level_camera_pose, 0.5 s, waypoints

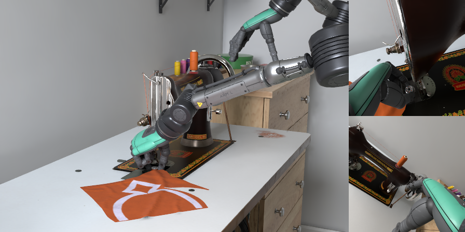R 213 157 1467, 0 100 0, -91 0 42, 96, tips 15 -12 123, 21 106 124, 4 106 125, -13 107 122, -28 104 102. L -44 394 1261, 12 91 40, 95 1 -31, 6, tips 16 -31 125, 16 -60 126, 7 -44 63, -10 -43 57, -22 -42 52. Camera 399, 0 21 98, 100 -1 0
R553539617500600500409500542096t500500500i500500500m500500500r500500500l500500500 L489598565512591540595501469006t500500500i500500500m500500500r500500500l500500500

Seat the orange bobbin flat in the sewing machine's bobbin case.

L489599565513591540595500469008t501502500i500499500l500500501
